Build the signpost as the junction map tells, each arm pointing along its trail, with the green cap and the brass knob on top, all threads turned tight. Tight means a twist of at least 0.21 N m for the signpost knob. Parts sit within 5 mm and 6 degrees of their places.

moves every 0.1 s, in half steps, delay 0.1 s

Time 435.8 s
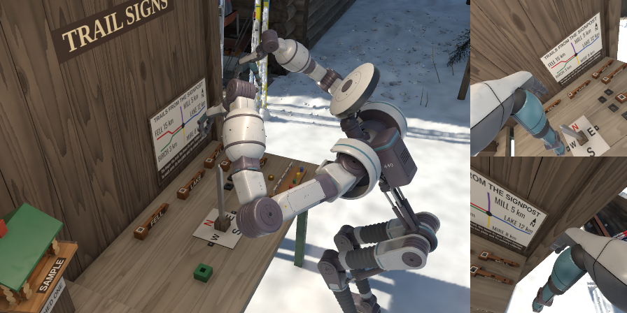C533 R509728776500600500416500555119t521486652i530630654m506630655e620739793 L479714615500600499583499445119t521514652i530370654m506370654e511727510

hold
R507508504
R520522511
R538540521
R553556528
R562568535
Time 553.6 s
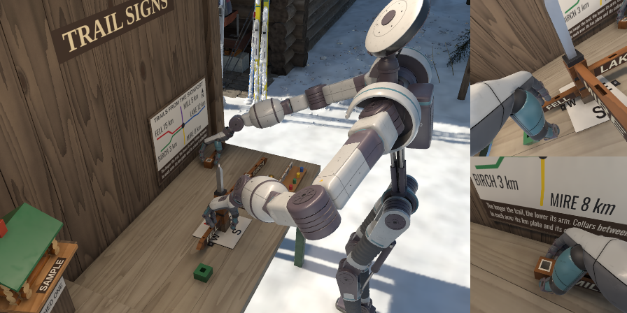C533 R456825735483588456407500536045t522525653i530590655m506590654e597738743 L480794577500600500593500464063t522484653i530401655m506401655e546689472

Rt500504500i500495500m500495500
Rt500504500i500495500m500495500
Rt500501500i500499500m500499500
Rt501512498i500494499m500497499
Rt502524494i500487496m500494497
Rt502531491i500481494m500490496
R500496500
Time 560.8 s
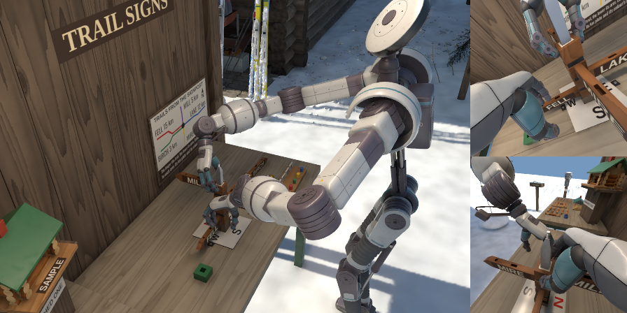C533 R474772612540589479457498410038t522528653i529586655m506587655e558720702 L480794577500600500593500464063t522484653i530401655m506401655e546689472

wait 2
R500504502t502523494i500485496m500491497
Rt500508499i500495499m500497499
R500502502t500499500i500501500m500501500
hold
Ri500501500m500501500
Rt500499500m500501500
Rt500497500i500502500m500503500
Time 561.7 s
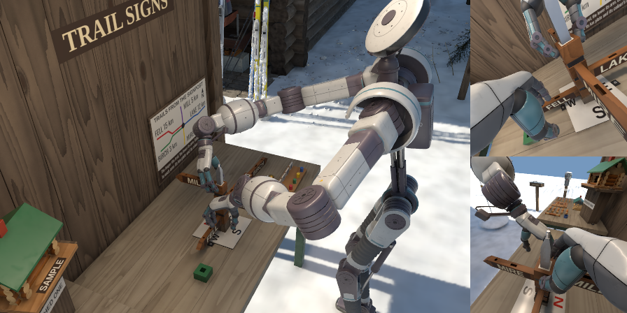C533 R473772612540589479457498410042t522526653i530589655m506589655e558720703 L480794577500600500593500464063t522484653i530401655m506401655e546689472

Rt499494500i500506500m500507500
Rt499492500i500511500m500509500
R498498500i500508500
R491490502i500504500
R482478508t500499500
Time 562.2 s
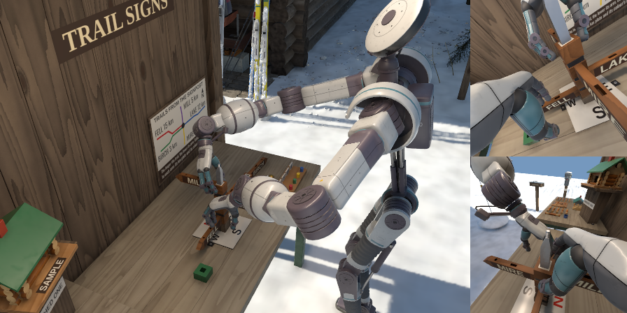C533 R473772612540589479457498410060t521518653i530598655m506598655e558720702 L480794577500600500593500464063t522484653i530401655m506401655e546689472

R468462515e477450491
R459450519e469428491
R468460515e477444493
hold
hold
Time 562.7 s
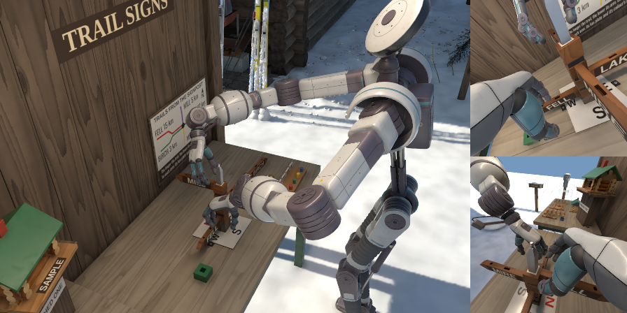C533 R466764615540589479457499410061t521517653i530598655m506599655e553709700 L480794577500600500593500464063t522484653i530401655m506401655e546689472

hold
hold
hold
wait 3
Rt500499500i500501500m500499499
Rt500493501i498509501m500487494
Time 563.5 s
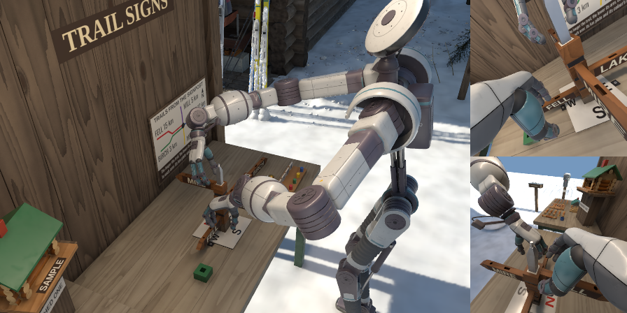C533 R466763615540589479457498410061t521517653i530599655m506598655e553709700 L480794577500600500593500464063t522484653i530401655m506401655e546689472

Rt500482501i495520501m501468476
Rt500475500i493526499m502460454
Rt500478498i494518498m502472448
Rt500485497i496511497m502488464
Rt500493498
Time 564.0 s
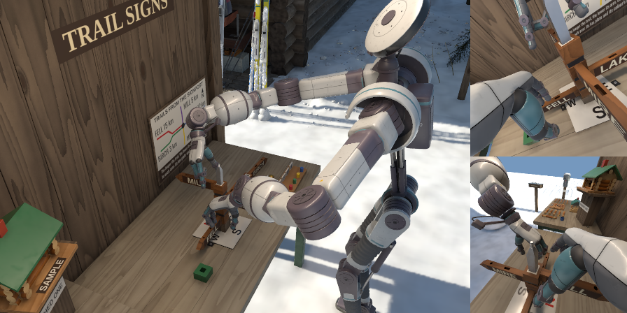C533 R466763615540589479457498410083t521488652i522628653m509555596e553709700 L480794577500600500593500464063t522484653i530401655m506401655e546689472

Rm500499495
hold
R502492502500504500500t500507501i500496501
R503476505500510498500t500511502i500493502
R509460516500518498500t500511501i500490501
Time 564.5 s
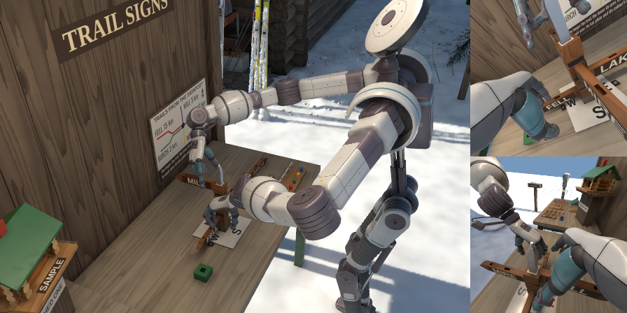C533 R466760616539589478452499412074t521495653i521624654m508554593e554709703 L479794577500600500593500464063t522484653i530401655m506401655e546689472

R517450533500526500500t500510500i500490501
R530468556498534500500t500510500i500489500e551490610
R541496573498538500500t500510500i500490500e567500620
R545526580498538498500t500511500i500489500e576514616
R544544578498538498500t500511500i500489500e579520604
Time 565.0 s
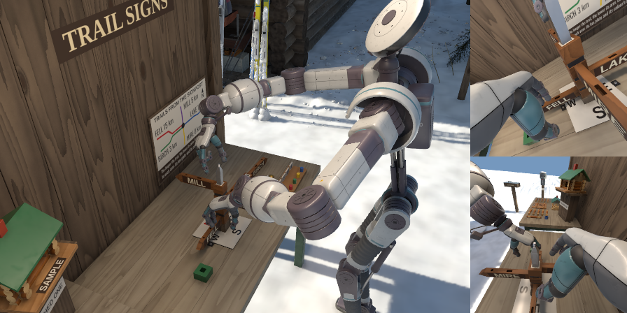C533 R473757629532589468430499428052t522508654i522608655m508554593e567707729 L480794577500600500593500464063t522484653i530401655m506401655e546689472

R541554573497538497500t500510500i500489500e578520591
R537554570498538500500t500502500i500497500m500500499e578514579
R538560568498540498500t500512499i501488499m500500497e576512571
R539564564498540498500t500499500i500498500m500501500e574510562
R539568564498538500500t500501500m500500501e571512557
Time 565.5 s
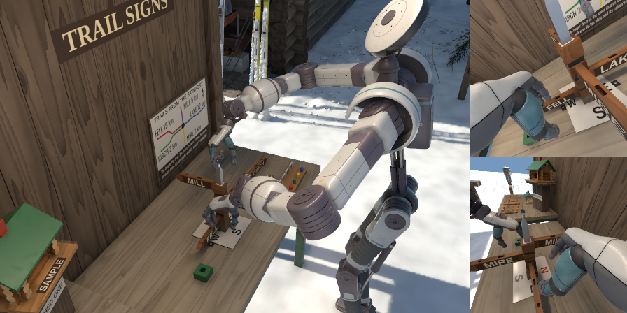C533 R483772647520588457410500457033t521521653i522594654m508555591e586711749 L480794577500600500593500464063t522484653i530401655m506401655e546689472

R535566561498538500500
R535568561498538500500
R536568559498538500500
R536570559498538498500
R534570557498540498500
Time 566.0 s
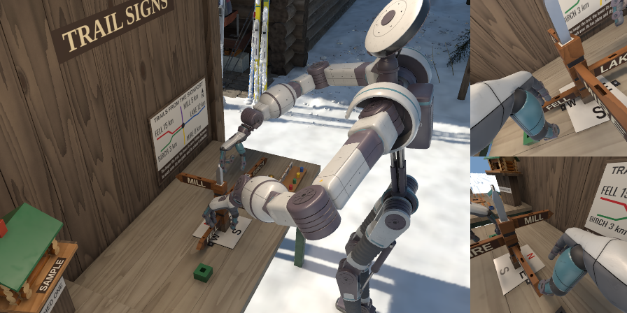C533 R491789662505587452401500489037t521518653i522597655m508554593e604717760 L480794577500600500593500464063t522484653i530401655m506401655e546689472

R533572555500540500500
R533574553500540500500
R531576554500540500500
R531578552500538500500
R528576547500536500500e568572481
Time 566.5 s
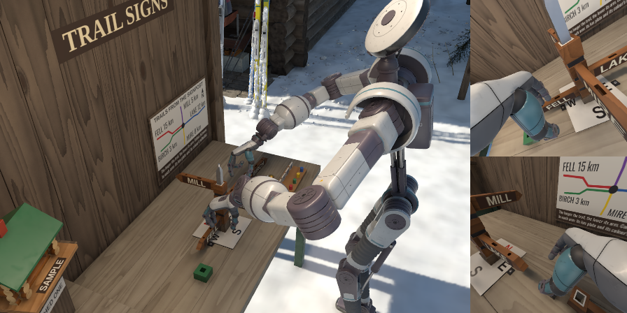C533 R499808676489587452403501524037t521518653i522597655m508554593e624736760 L480794577500600500593500464063t522484653i530401655m506401655e546689472

R524570538500534500500e559564476
R516560528500530500500e545554475
R511548517500522500500
R504530509500514500500
R501512504
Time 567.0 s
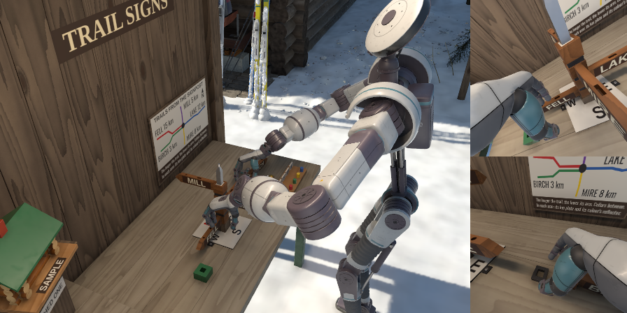C533 R502821683478586454411501545037t521518653i522597655m508554593e634748755 L480794577500600500593500464063t522484653i530401655m506401655e546689472

R500504500
hold
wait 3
R498498500
hold
hold
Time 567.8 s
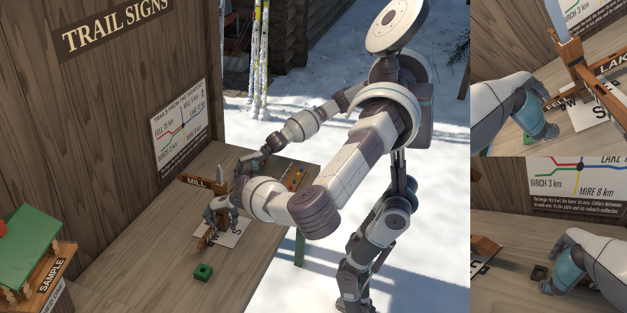C533 R502821683478586455411501545037t521518653i522597655m508554593e634748755 L480794577500600500593500464063t522484653i530401655m506401655e546689472

hold
R501506496
R500512492
R499520487
R497522487
R496524489
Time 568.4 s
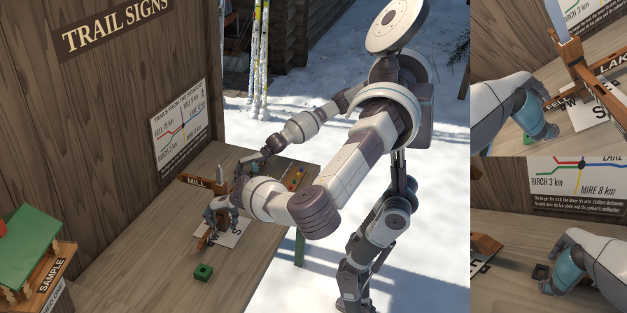C533 R502825681478586455411501545037t521518653i522597655m508554593e633751752 L480794577500600500593500464063t522484653i530401655m506401655e546689472

R496520491
R495514493
R497510495
R498506498
hold
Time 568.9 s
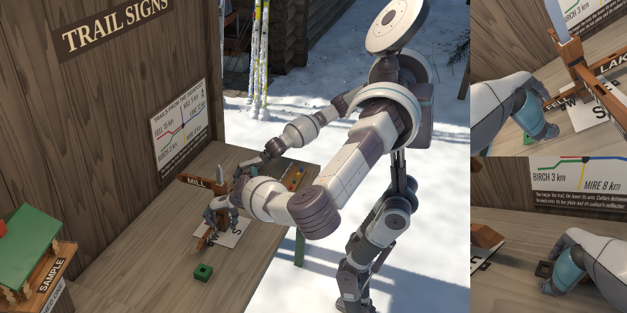C533 R501828679478586455411501545037t521518653i522597655m508554593e633753750 L480794577500600500593500464063t522484653i530401655m506401655e546689472

hold
Rt500503500i500496500
Rt500505500i500495500
hold
Rt499504500i500495500
Rt499504500i500494500
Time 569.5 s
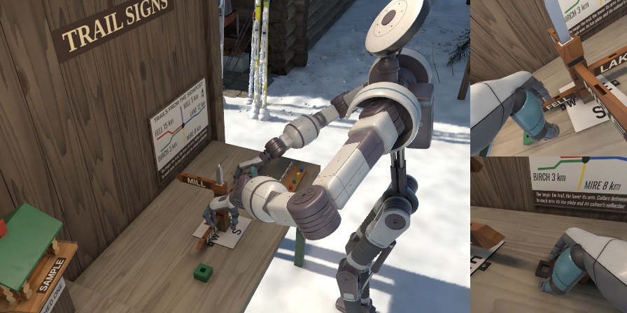C533 R501828679478586455411501545031t522522654i522592655m508554593e633753750 L480794577500600500593500464063t522484653i530401655m506401655e546689472

hold
Rt500505500i501494500
Rt500505500i501494500
Rt500505500i501494500
Rt499506500i500494500
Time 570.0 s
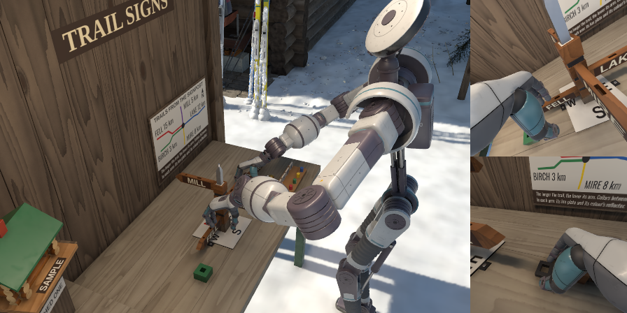C533 R501828679479586454411502545023t522526654i523584655m508554593e633753750 L480794577500600500593500464063t522484653i530401655m506401655e546689472

Rt499502499i500498499
Rt500509498i501493498m500500498
Rt500516496i502486496m500499496
Rt501521495i503482495
R500498502m500500496
R500494500t500516497i502484496m500500496
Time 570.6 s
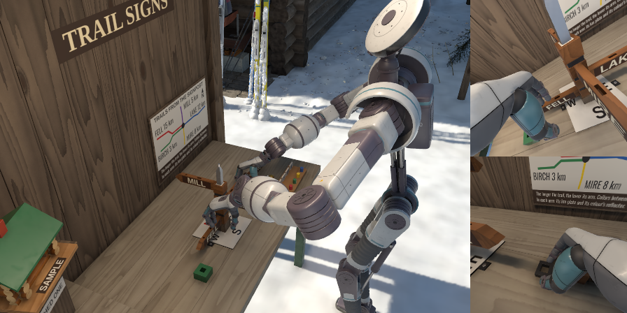C533 R501828679479587455411501545019t522529653i523583655m509554589e633753750 L480794577500600500593500464063t522484653i530401655m506401655e546689472

R500486500500500502500t500510499i501490498m500500496
R500478500t501508499i501491498m500500496
R498466500m500500496e495482513
R493448496i501491498m500500496
R483426494m500500496
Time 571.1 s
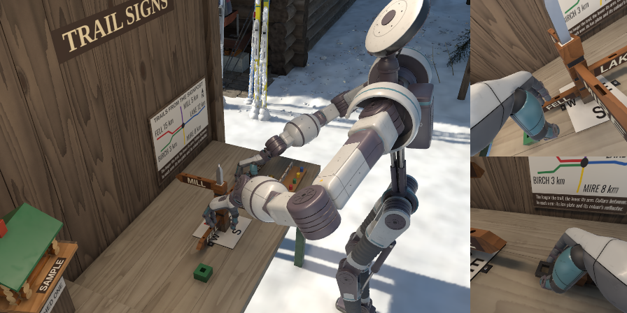C533 R500821679477586455411500545020t522528653i523583655m509554582e632750752 L480794577500600500593500464063t522484653i530401655m506401655e546689472

R472410487
R460398485t500510498i501490498m500501498e454462514
R454398477t500509498i501491498m500502499e442458509
R451400472
R450400468m500501499
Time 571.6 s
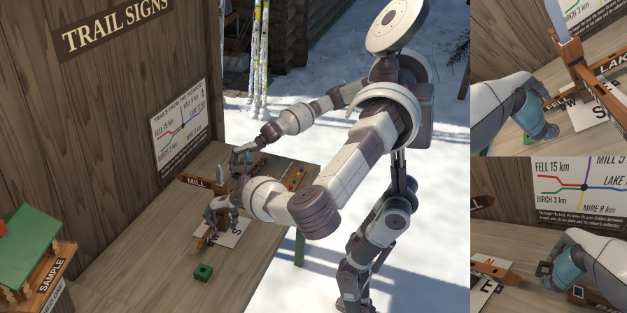C533 R492799675478586455411501545021t521528653i523583655m509555579e621742755 L480794577500600500593500464063t522484653i530401655m506401655e546689472

R452404467500498498500
R452404460e431464488
R453402454e429462486
R458404449e430466482
R463406445e432470476
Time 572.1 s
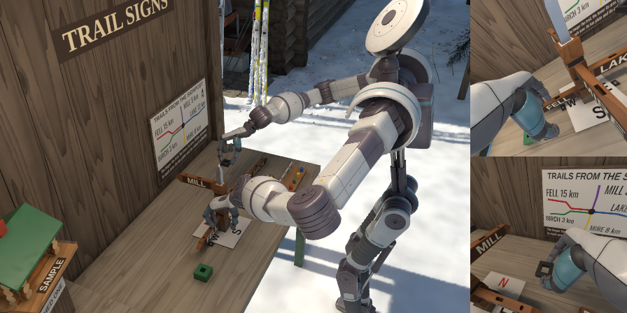C533 R479771664479586454410501544021t521528653i523583655m509556578e604733751 L480794577500600500593500464063t522484653i530401655m506401655e546689472

R468406441t501509499i501490498e432468472
R473406437i501491498e433466470
R481412430e434466466
R489416424e437468463
R496416419t502509498e439468462
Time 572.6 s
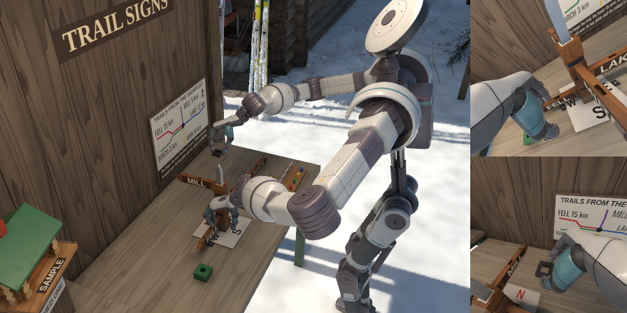C533 R473750649479586455410501544021t521528653i523583655m509556578e587725743 L480794577500600500593500464063t522484653i530401655m506401655e546689472

R507426413500498500500e442472458
R521438408t501510498e445480455
R528452412e454486457
R534478422t500508499e466498461
R529504443t501509498i501490498e480508471
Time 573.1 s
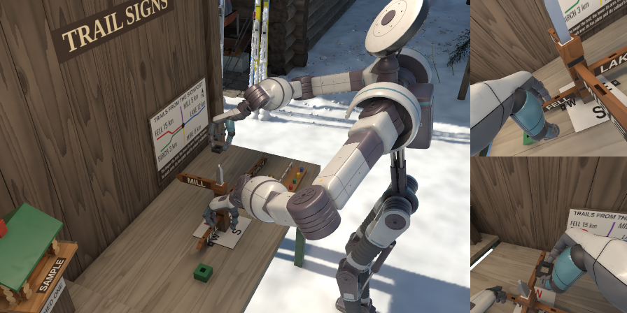C533 R478734625479586454410501544021t522528653i523583655m509556578e574721732 L480794577500600500593500464063t522484653i530401655m506401655e546689472

R518520467i501491498
R507520487
Rt501509499
hold
hold
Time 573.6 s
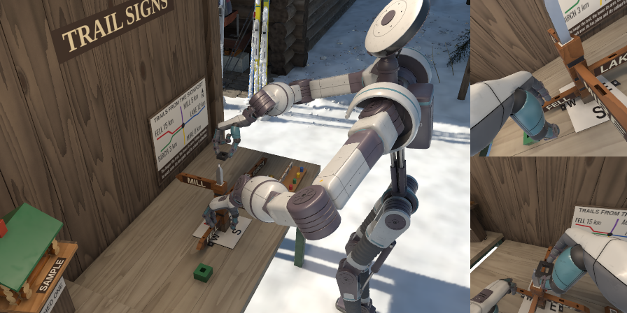C533 R481737621479586454410501544021t522528653i523583655m509556578e574723729 L480794577500600500593500464063t522484653i530401655m506401655e546689472

hold
R494504490
R486506478500500502500
R484508472
R484508472
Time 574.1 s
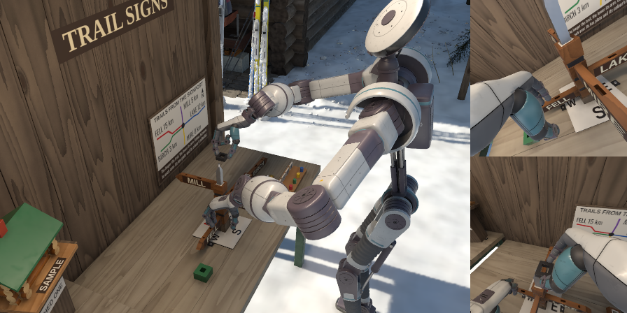C533 R479738617478586454410500544021t522528653i523583655m509556578e572724726 L480794577500600500593500464063t522484653i530401655m506401655e546689472

R489508477500500502500
R491512486
R497524495e503508497
R498534498e506510499
R500538500
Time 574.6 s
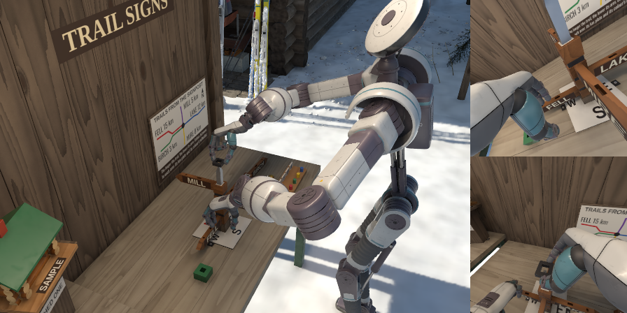C533 R477742614478586454410500544021t522528653i523583655m509556578e571726723 L480794577500600500593500464063t522484653i530401655m506401655e546689472

R500534500
R500528500
R500522500
R500524500
R500526500
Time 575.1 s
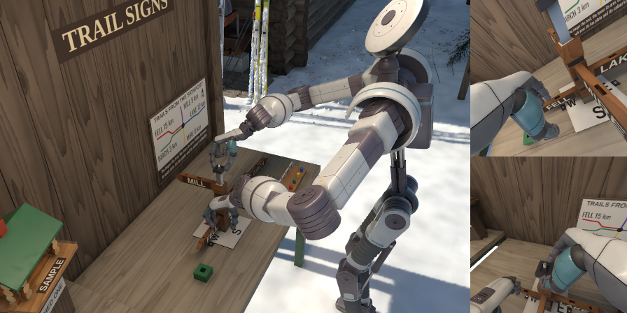C533 R477750614477586454410500544021t522528653i523583655m509556578e573730723 L480794577500600500593500464063t522484653i530401655m506401655e546689472

R500532500
R500538500e510514502
R500546500e512516501
R500550502e513520499
R502544502e513520499
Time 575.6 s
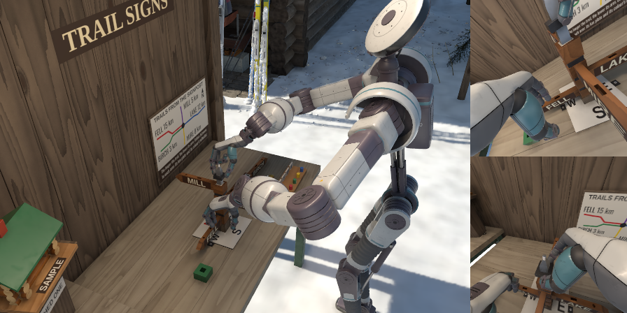C533 R477759613478586454410500544021t522528653i523583655m509556578e576734723 L480794577500600500593500464063t522484653i530401655m506401655e546689472

R502534500
R500520500
R500512500
Rt500509498
R500506500t500511498i502490498
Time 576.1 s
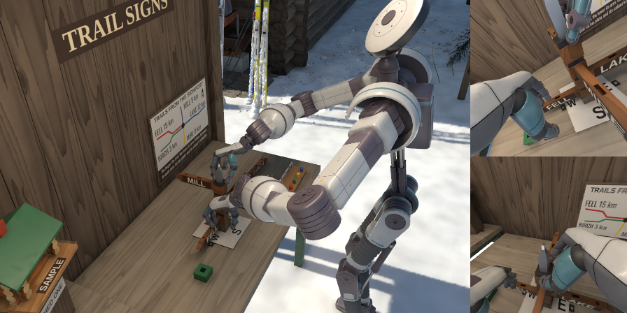C533 R477765614477586454410500544021t523528653i523583655m509556578e578737722 L480794577500600500593500464063t522484653i530401655m506401655e546689472

Rt500512497i502488497
Rt500514497i502486496
R500506500t500516497i502484496
Rt500518496i502482495
Rt500514497i502486496 L500498498t500497500i500502500m500502500
R500504500t500505499i501495499 L513496487t500494500i500505500m500505500
R500502500t500499500i500501500 L531494472t500491500i500509500m500509500
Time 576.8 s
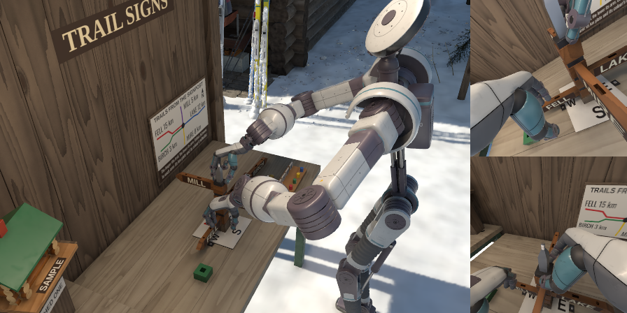C533 R477765614477586454410499544021t523528653i523583654m509556578e578737723 L480794577500600500593500464061t522482653i530401655m506402655e547689471

L549490454t500489500i500511500m500511500
Rt500499500i500501500 L561486440t500489500i500511500m500511500
Ri500502500 L568484427500502500500t500490500i500506500m500505500
R502502498t500497500i499504500 L571482422t499497500i500506500m500505500
Rt499493500i498510500m500499504 L568478417500502498500t499497500m500504500
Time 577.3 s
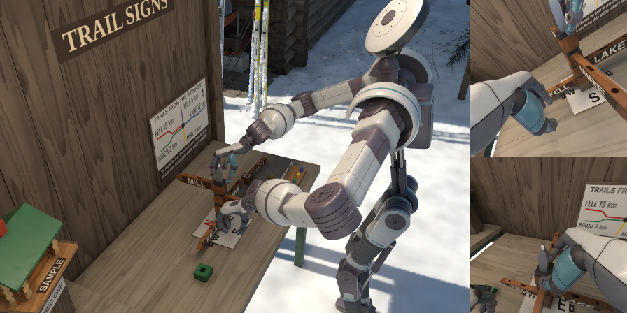C533 R477765614477586454410500544024t523526653i523585654m509556578e578737723 L494791563499600500593501463032t522468653i530415655m506415655e563677460

R502502498t499490500i498515500m500498508 L565476412500502498500t500498499i500504499m500502499
Rt499492500i498518500m500499510 L558470409t501491498i500507498m500503499e600428465
R500502500t499496500i498515500m500499509 L547460410500502498500t500501500i500501500m500501500
R502496509t499500500i498511500m500500506 L528444414500502498500t500497500i500502500m500502500
R508486518m500500504 L508432420t499503501i500497501m500500501
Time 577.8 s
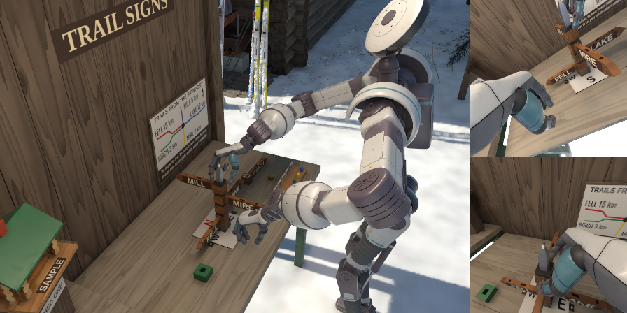C533 R478765614477586454410500544043t522516653i521604654m509554590e578737723 L509782541500600500592500462023t522464653i530421654m506419654e588658453

R515470532i501497500 L481420438498502500500
R523466542i501493500e517476543 L457412462m500499500
R533484544505494497500i501493500 L437412488500502500500t500501500
R542512540507484495500i500496500 L427416504500502498500
R558536542510476494500 L421424515500502498500
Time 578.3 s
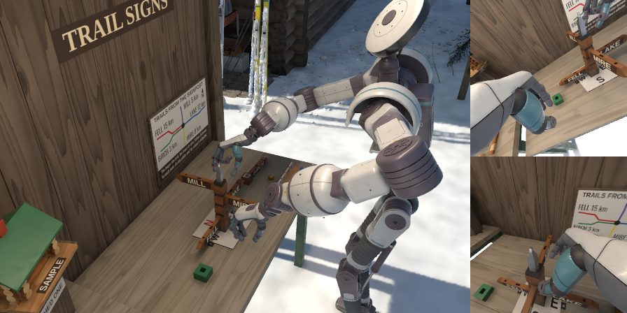C533 R485761623480587455408499539040t521517653i521600654m509554592e583733733 L499759530500600500592500460026t521465653i530419655m506419654e591637457

R571544549512472494500i500499500e558486569 L419426523500502500500
R580546553515470495500e562480571 L419428531
R582546554515470495500e563478568 L418430535500502502500
R581548551515470495500e563478564 L417436539
R579548551515468497500e564476560 L415440540502502500500
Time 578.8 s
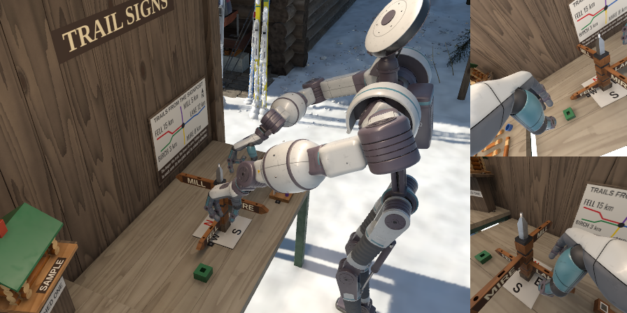C533 R505773637494593464401499515039t521517653i521600654m509554592e599729750 L478741537500600499591499458026t521465653i530419655m506419654e579632462

R577548550515468497500e565474556 L415444542e449560497
R579550551515470497500e566476552 L414448544
R579548551515470497500e565474548 L415450548500502502500
R577550548515470499500e562476543 L417458549
R562542541510474500500 L431470542
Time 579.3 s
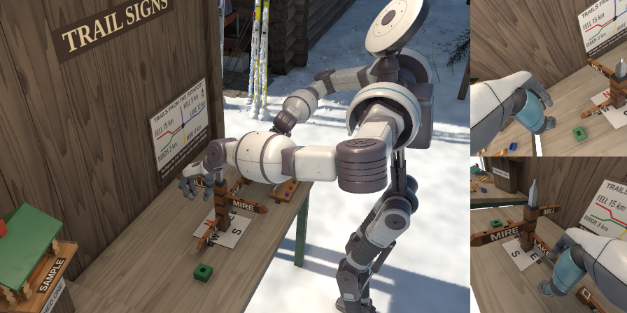C533 R525785651502597476401499488039t521517653i521600654m509554592e615723763 L456728549500600500590500456026t521465653i530419655m506419654e564654462

R550536532508480500500 L446482531
R543528526508484500500 L456488523
R549532530510482500500 L461494520500500500500
R559542536512478503500 L463506520e458616533
R572552545514472503500 L469514520e464578533
